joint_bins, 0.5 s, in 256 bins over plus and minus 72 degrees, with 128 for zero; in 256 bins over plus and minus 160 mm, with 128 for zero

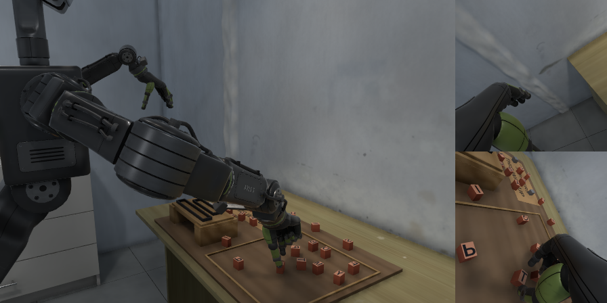R joints 53 76 -81 102 75 -24 -15, 465 -354 49, 16 -9 -98, 77 64 7, 20, tips 15 22 125, 15 71 126, 6 43 74, -10 40 66, -22 39 60. L joints 84 79 -56 106 77 -85 29, 462 419 355, -1 0 -100, -100 -9 1, 96, tips 15 12 123, 21 -106 124, 4 -106 125, -13 -107 122, -28 -104 102. Torso joints 407. Base. Camera -33 -952 462, 50 84 -20, 86 -52 -1

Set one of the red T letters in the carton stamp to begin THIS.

125 126 127 125 127 131 128 26 128 134 128 128 122 128 128 128 128 128 128 128 128 128 128 128 128 128 128 128 128 128 255 128 128 128 128 128 128 128 128 128 128 128 128 128 128 128 128 128 128 128
